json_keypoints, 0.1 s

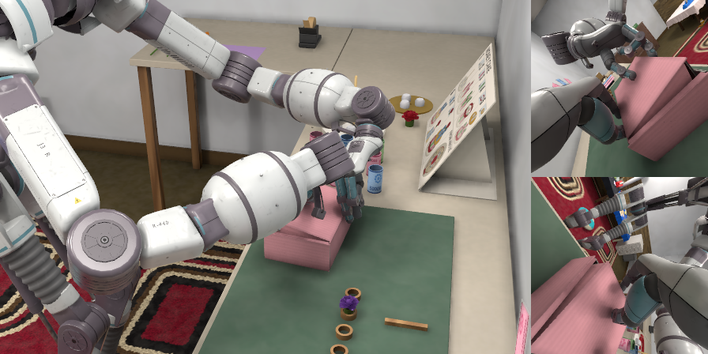R 593 20 112, 8 64 -76, -99 11 -1, 25, tips 18 26 153, 22 91 155, 8 54 93. L 727 52 74, 17 -35 -92, 25 92 -30, 8, tips 22 -38 154, 23 -78 155, 9 -54 93. Base. Camera 872 -1222 900, -23 84 -50, 97 25 -2
{"right": {"points": [583.6, -57.5, 203.7, 615.8, 17.4, 112.7, 570.6, 22.2, 112.0], "thumb": [18.0, 26.5, 152.8], "index": [21.8, 90.8, 154.8], "middle": [8.0, 53.8, 93.3]}, "left": {"points": [706.3, 94.2, 184.6, 730.1, 64.9, 69.8, 723.0, 39.2, 78.3], "thumb": [21.7, -37.9, 153.6], "index": [23.3, -78.3, 155.3], "middle": [8.9, -54.2, 92.8]}, "base": [0.0, 0.0, 0.000]}

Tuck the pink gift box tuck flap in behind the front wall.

{"right": {"points": [595.9, -57.2, 198.4, 615.6, 19.0, 105.6, 575.4, 22.9, 109.1], "thumb": [23.4, 29.0, 152.9], "index": [22.2, 85.3, 154.4], "middle": [7.9, 53.8, 93.4]}, "left": {"points": [706.6, 94.3, 183.8, 730.3, 65.0, 69.1, 723.1, 39.2, 77.6], "thumb": [21.7, -37.5, 153.1], "index": [23.4, -78.9, 155.5], "middle": [8.9, -54.2, 92.9]}, "base": [-0.1, 0.0, 0.000]}
